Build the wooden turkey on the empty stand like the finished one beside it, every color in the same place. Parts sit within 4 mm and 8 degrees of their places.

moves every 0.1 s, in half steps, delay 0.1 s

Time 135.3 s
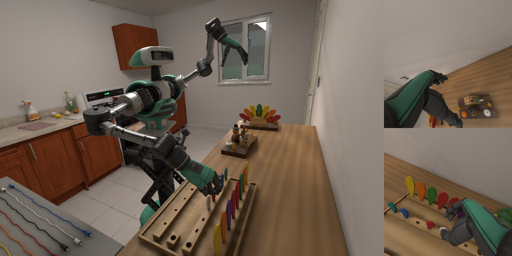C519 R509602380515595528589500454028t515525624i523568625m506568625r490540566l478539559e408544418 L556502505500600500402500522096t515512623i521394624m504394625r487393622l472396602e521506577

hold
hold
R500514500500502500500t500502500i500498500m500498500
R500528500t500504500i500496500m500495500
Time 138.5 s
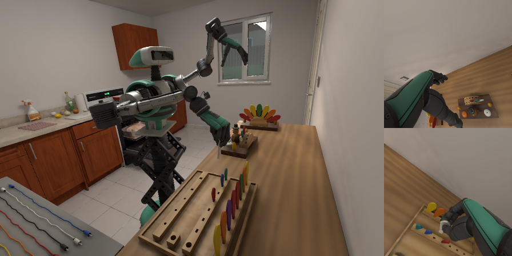C519 R527574416502600500588499452000t515537624i523553625m505552625r490542557l478541551e419537414 L556502505500600500402500522096t515512623i521394624m504394625r487393622l472396602e521506577

R538500578485502508500
R527500559489500505500e563476502 Le500500500
R514498531
R503496510498500500500
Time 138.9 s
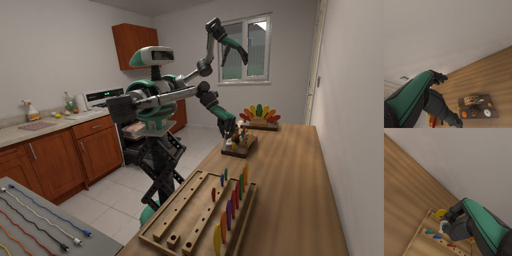C519 R534575432496599489587498451000t515537624i523553625m505552625r490542556l478541551e436532413 L557502505500600500402500522096t515512623i521394624m504394625r487393622l472396602e521506577

R498500500
hold
B500501500
B502507500
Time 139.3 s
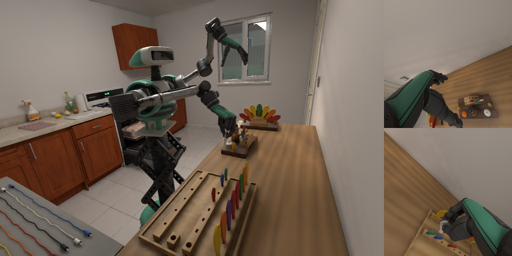C519 R535574433496599488587498451000t515537624i523553625m505552625r490542556l478541551e437531414 L556502505500600500402500522096t515512623i521394624m504394625r487393622l472396602e521506577

B505518500
R502498504 B509531499
B513543499
B515553500
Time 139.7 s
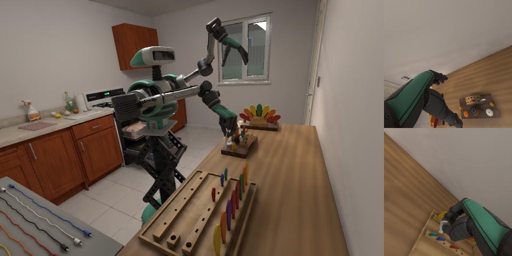C519 R537575438496599489587498451000t515537624i523553625m505552625r490542556l478541551e440531420 L559502509500600501403500522096t515512623i521394624m504394625r487393622l472396602e525506583

B517559500
B518561499
B518561499
B516558499
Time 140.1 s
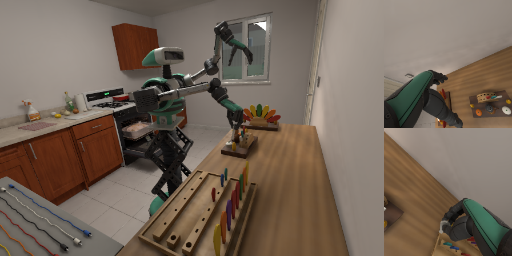C519 R550574461496599488587498451000t515537624i523553625m505552625r490542556l478541551e452531441 L572502533499600500403500522096t515512623i521394624m504394625r487393622l472396602e537506605

B515552499
B513543499
Rt500523490i497487494r499501499 B509533500
B505520500
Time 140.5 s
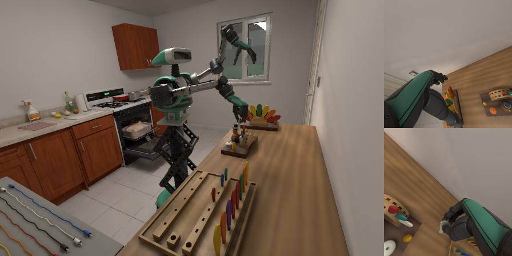C519 R561574482495599488587498451000t515537624i523553625m505552625r490542556l478541551e463531462 L583502554499600499403500523096t515512623i521394624m504394625r487393622l472396602e548506625

hold
hold
hold
hold
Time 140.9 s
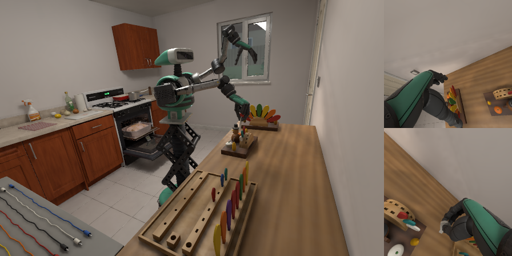C519 R564574486495599488587498451000t514537624i523553625m505552625r490543556l478541551e466531466 L586502558499600499403500523096t515512623i521394624m504394625r487393622l472396602e551506629

hold
hold
hold
hold
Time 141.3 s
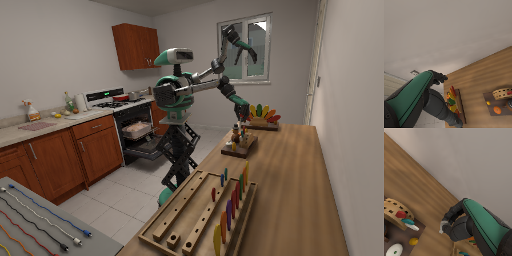C519 R564574485496599488587498451000t514537624i523553625m505552625r490543556l478541551e466531466 L586502557499600500403500523096t515512623i521394624m504394625r487393622l472396602e551506629

hold
hold
R511500521496500502500
R521498544491500505500
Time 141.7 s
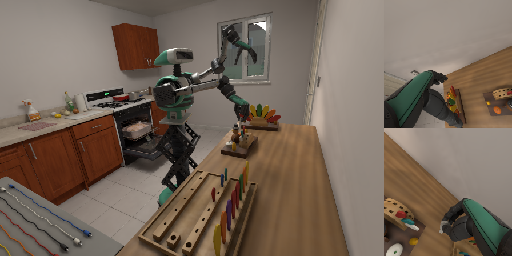C519 R563574485496599488587498451000t514537624i523553625m505552625r490543556l478541551e466531466 L585502557500600500403500523096t515512623i521394624m504394625r487393622l472396602e551506629

R534498568487500508500
R542500582483502508500
R545500591481502508500e616464542
R548500595481500508500
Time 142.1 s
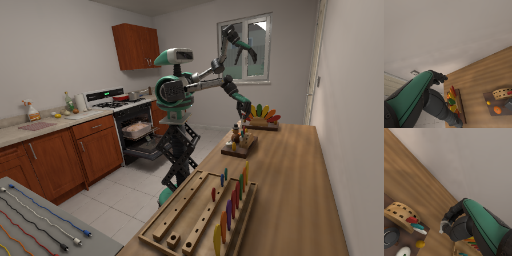C519 R570574497491598480587498451000t514537624i523553625m505552625r490543556l478541551e481527469 L585502557500600500403500523096t515512623i521394624m504394625r487393622l472396602e551506629

R548502595481500510500
R546510595481500510500
R545524591481500508500
R543538585483500508500e591502590
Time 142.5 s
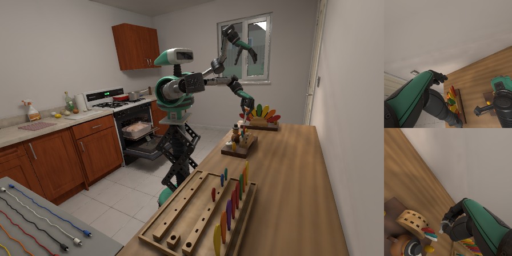C519 R579575517484593467587497451000t514537624i523553625m505552625r490543556l478541551e506521483 L585502557500600500403500523096t515512623i521394624m504394625r487393622l472396602e551506629

R537556576485502508500e577514585
R532570565487500506500e562526579
R524580551491500505500
R519574538492500503500
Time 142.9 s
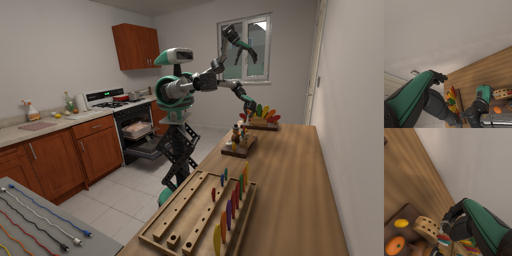C519 R587587533478587456587497450000t514537624i523553625m505552625r490543556l478541551e523525501 L585502557499600500403500523096t515512623i521394624m504394625r487393622l472396602e551506629

R508562519494500501500
R500542502
R496520497500500500500
hold
